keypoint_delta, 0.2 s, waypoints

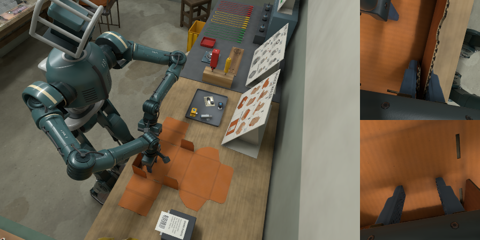R -80 1085 615, 0 100 0, -35 0 -94, 50. L -103 1065 732, -5 95 -30, -94 6 34, 11. Base. Camera 1100, 4 77 64, 100 -5 0

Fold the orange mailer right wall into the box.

R500511499498499497501500505 L516463501456504533530506502
